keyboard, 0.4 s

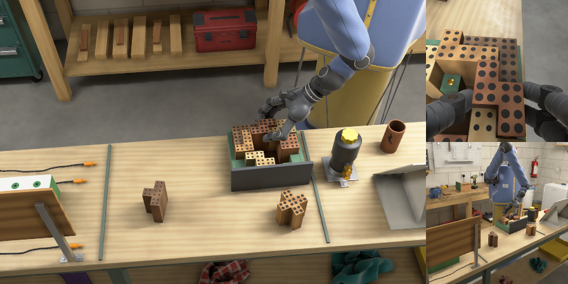R 135 1165 980, -66 75 -5, -9 -1 100, 49, tips 0 -36 176, 15 36 178, -15 36 178. Base. Camera 1258, -2 78 62, 100 3 0

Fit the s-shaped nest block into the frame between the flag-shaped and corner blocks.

> f1 z7 thumb 0 -26 7 index 0 21 4 middle 0 22 5
